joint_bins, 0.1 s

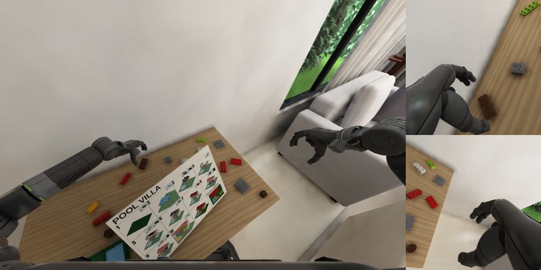R joints -6 67 20 126 69 -77 12, 370 -372 312, 1 0 -100, 97 26 1, 69, tips 15 5 125, 24 89 126, 6 89 125, -10 40 66, -22 39 59. L joints 31 60 -48 98 45 -48 30, 481 334 122, -1 -1 -100, -99 13 1, 80, tips 15 1 124, 24 -94 125, 6 -95 126, -10 -40 66, -22 -39 60. Torso joints 374. Base. Head 0 47. Camera 71 0 726, 68 0 -73, 0 -100 0

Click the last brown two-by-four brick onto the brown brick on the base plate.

128 128 128 128 128 128 128 182 128 128 128 128 128 128 128 128 128 128 128 128 128 128 128 126 123 128 118 122 133 129 214 128 128 128 128 128 128 128 128 128 128 128 128 128 128 128 128 128 128 128 128 128
